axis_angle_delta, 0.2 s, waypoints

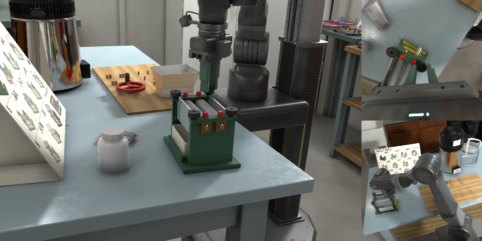R 400 376 974, 0 -1 -100, -88 -48 0, 25. Base. Camera 823 1241 1256, -35 -86 -36, -93 37 3

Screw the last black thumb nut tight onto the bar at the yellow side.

position: 0.0 0.0 0.0; rotation: 0.00 -0.01 -1.00 29.7; gripper: 3.5
base: 0.0 0.0 0.0
